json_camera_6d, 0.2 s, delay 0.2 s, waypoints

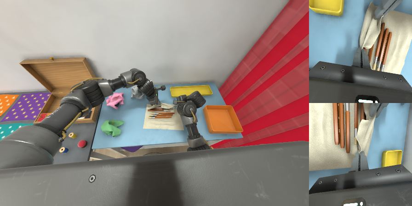R 152 29 743, -34 22 91, -26 -96 14, 3. L 33 -1 756, 40 45 80, -1 87 -49, 2. Base. Head -5 57. Camera 688, 0 -54 -84
{"right": {"position": [0.152, 0.029, 0.743], "rotation": [-0.903, 0.186, -0.387, -0.256, -0.957, 0.138], "gripper": 0.003}, "left": {"position": [0.033, -0.001, 0.756], "rotation": [0.915, -0.190, -0.357, -0.010, 0.872, -0.489], "gripper": 0.002}, "base": [0.000, 0.000, 0.000], "head": [-0.086, 0.995]}

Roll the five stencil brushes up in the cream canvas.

{"right": {"position": [0.142, -0.010, 0.756], "rotation": [-0.905, 0.189, -0.381, -0.254, -0.958, 0.129], "gripper": 0.002}, "left": {"position": [0.023, -0.027, 0.761], "rotation": [0.915, -0.135, -0.380, -0.011, 0.934, -0.358], "gripper": 0.003}, "base": [0.000, 0.000, 0.000], "head": [-0.083, 0.996]}
